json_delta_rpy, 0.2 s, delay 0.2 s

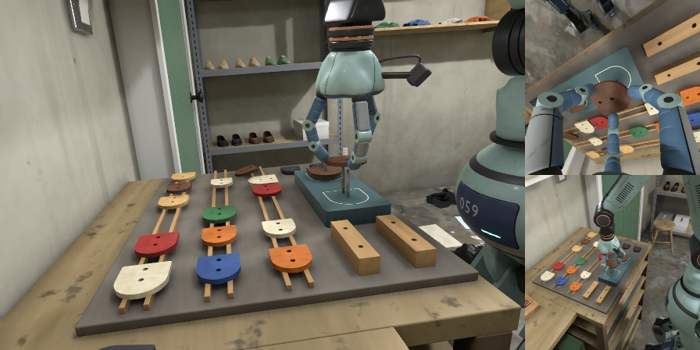R 343 52 109, 0 -11 -99, 87 50 -6, 53, tips 0 -37 147, 28 17 146, -29 18 147. Base. Camera 525 537 229, -10 -96 -28, -99 12 -7

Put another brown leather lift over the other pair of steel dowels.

{"arm": {"position": {"x": 0.0, "y": 0.9, "z": -3.8}, "rotation": {"roll": -0.9, "pitch": 0.2, "yaw": 0.5}, "grip": 0.27}}
